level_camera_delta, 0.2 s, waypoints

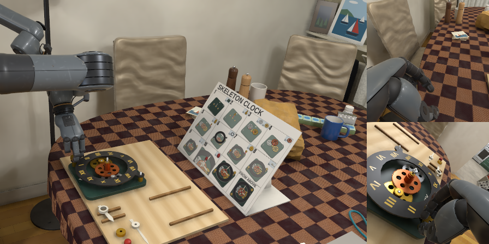R -274 671 1043, 3 100 -1, 51 -2 -86, 10, tips 18 34 123, 24 55 123, 6 66 125, -13 41 57. L -364 562 1309, 45 84 -29, -40 -10 -91, 13, tips 16 -26 123, 25 -67 125, 6 -43 74, -13 -40 67. Base. Camera 736, 5 44 90, 99 -11 0

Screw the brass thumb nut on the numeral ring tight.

R494499497500500501491t505523491i499493498m500484494r500501499 L498499499500500500501t500500500i499500500m500500500r500500500 B500500500
